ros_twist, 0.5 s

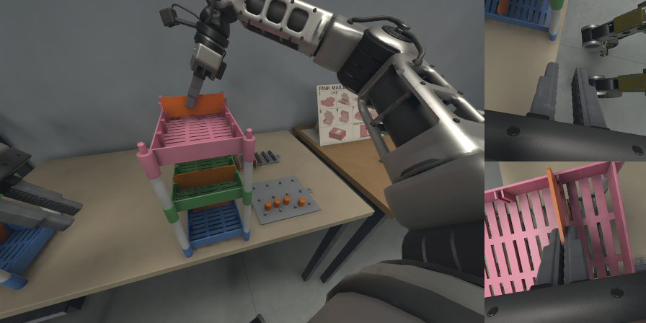R 522 -135 348, 12 46 -88, 97 -25 0, 2. L 368 110 265, -14 -56 -82, -97 25 -1, 16. Base. Head -30 37. Camera 115 -44 471, 69 -40 -61, -50 -86 0

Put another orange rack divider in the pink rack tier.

right_twist: {linear: {x: 0.000, y: 0.000, z: -0.013}, angular: {x: 0.00, y: 0.00, z: 0.02}}
right_gripper: {position: 0.014}
left_twist: {linear: {x: 0.000, y: 0.000, z: 0.000}, angular: {x: 0.00, y: 0.00, z: 0.00}}
left_gripper: {position: 0.016}
cmd_vel: {linear: {x: 0.000, y: 0.000}, angular: {z: 0.000}}
head: {pan: 0.00, tilt: 0.00}
